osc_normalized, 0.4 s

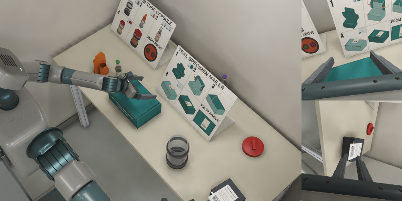R 508 -552 902, 81 -12 -57, 57 -8 82, 30. L 714 95 912, 75 -14 -64, -18 -98 0, 124. Base. Camera -74 -898 2697, 35 43 -83, 76 -64 -1

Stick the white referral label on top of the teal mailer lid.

[0.101, -0.003, -0.153, 0.000, 0.000, 0.000, 0.53, 0.000, 0.000, 0.000, 0.000, 0.000, 0.000, -0.95, 0.000, 0.000, 0.000]
